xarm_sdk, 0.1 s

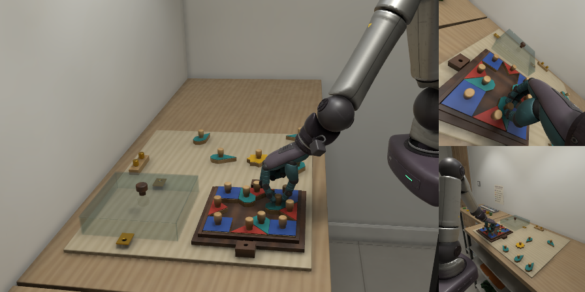R 491 140 59, 2 -2 -100, 95 -32 2, 9, tips 15 33 124, 24 58 125, 6 57 126, -10 43 56, -22 42 51. Base. Camera 684 1126 626, -6 -92 -40, -100 8 -4
arm.set_servo_cartesian([491.3, 139.7, 59.3, 178.7, 0.5, 71.0])
arm.set_gripper_position(84)
arm.move_thumb(15.4, 33.4, 124.2)
arm.move_index(24.3, 58.2, 125.4)
arm.move_middle(6.0, 57.4, 125.5)
arm.move_ring(-9.7, 43.0, 55.9)
arm.move_little(-21.9, 41.5, 51.0)
base.move(0.0, 0.0, 0.0)

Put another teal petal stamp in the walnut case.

arm.set_servo_cartesian([491.2, 139.7, 58.7, 178.8, 0.6, 71.0])
arm.set_gripper_position(106)
arm.move_thumb(15.4, 31.2, 124.2)
arm.move_index(24.2, 60.5, 125.3)
arm.move_middle(6.1, 59.5, 125.5)
arm.move_ring(-9.8, 43.2, 55.8)
arm.move_little(-21.3, 41.0, 51.7)
base.move(-0.1, 0.0, 0.0)
